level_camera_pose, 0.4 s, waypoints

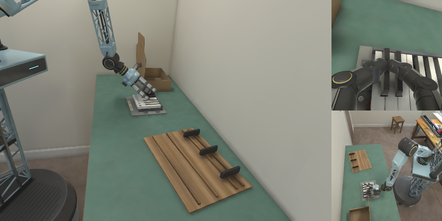R -68 483 1147, 76 64 13, 30 -16 -94, 0, tips 0 -11 175, 30 111 168, 0 8 178, -30 118 163. Base. Camera 555, 5 47 88, 100 -10 0
R483621537576564513530484406000t500500500i500500500m500500500r500500500 B500500500

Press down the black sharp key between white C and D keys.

R484624537576564513530484406000t500508497i500507495m500486494r500494504
